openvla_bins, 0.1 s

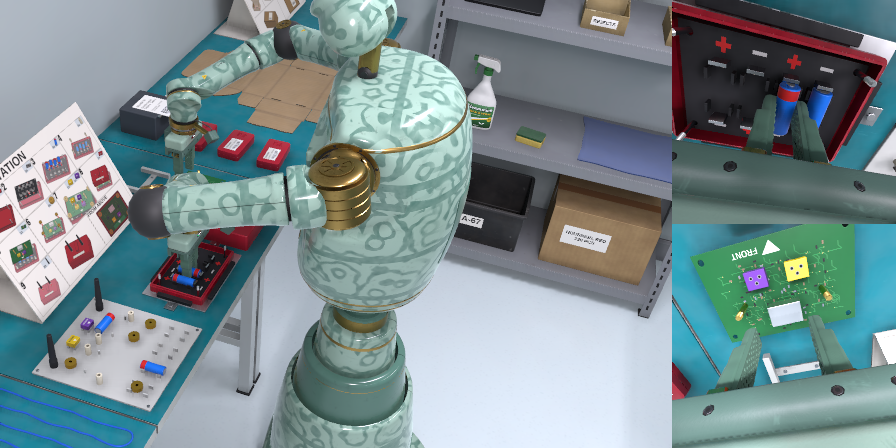R -377 -133 2013, -11 78 61, -30 56 -77, 48. L -323 99 1787, -9 79 61, -29 56 -77, 17. Base. Camera 1226, 10 -79 -61

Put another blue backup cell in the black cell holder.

128 128 128 128 128 128 111 128 128 128 128 128 128 21 128 128 128
